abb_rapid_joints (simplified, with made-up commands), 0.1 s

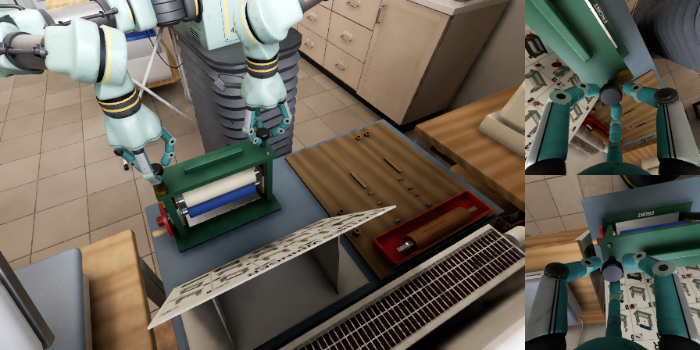R joints 101 75 -94 113 -123 117 134, 401 -415 969, 0 1 -100, 71 70 0, 38, tips 0 -27 145, 26 9 145, -20 17 145. L joints 108 -12 -103 78 -97 93 -134, 429 -163 969, 0 0 -100, -98 21 0, 37, tips 0 26 146, 22 -18 146, -24 -6 145. Torso joints 334. Base. Camera 839 -422 1369, -56 34 -75, 54 84 -2
T_ROB_R: MoveAbsJ [101.0,75.0,-93.6,113.1,-123.4,116.9,134.5], v10, fine, tool0;
T_ROB_R: g_MoveTo 37.9;
T_ROB_R: Set_thumb [0.0,-27.3,145.3];
T_ROB_R: Set_index [26.0,8.9,145.5];
T_ROB_R: Set_middle [-20.2,16.6,145.5];
T_ROB_L: MoveAbsJ [107.6,-12.3,-103.5,77.9,-96.9,92.6,-133.9], v10, fine, tool0;
T_ROB_L: g_MoveTo 36.6;
T_ROB_L: Set_thumb [0.0,25.9,145.9];
T_ROB_L: Set_index [21.6,-18.4,146.3];
T_ROB_L: Set_middle [-24.0,-6.1,145.4];
Set_torso [333.5];
Set_base [0.0,0.0,0.0];

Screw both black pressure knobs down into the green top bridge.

T_ROB_R: MoveAbsJ [103.2,74.7,-93.3,112.6,-123.6,119.9,132.6], v100, fine, tool0;
T_ROB_R: g_MoveTo 76.8;
T_ROB_R: Set_thumb [0.0,-47.1,146.2];
T_ROB_R: Set_index [41.3,22.9,146.6];
T_ROB_R: Set_middle [-40.9,24.3,146.6];
T_ROB_L: MoveAbsJ [109.2,-12.3,-102.7,77.3,-95.9,94.0,-134.8], v80, fine, tool0;
T_ROB_L: g_MoveTo 74.7;
T_ROB_L: Set_thumb [0.0,46.0,146.9];
T_ROB_L: Set_index [41.1,-25.0,146.3];
T_ROB_L: Set_middle [-40.4,-21.6,146.5];
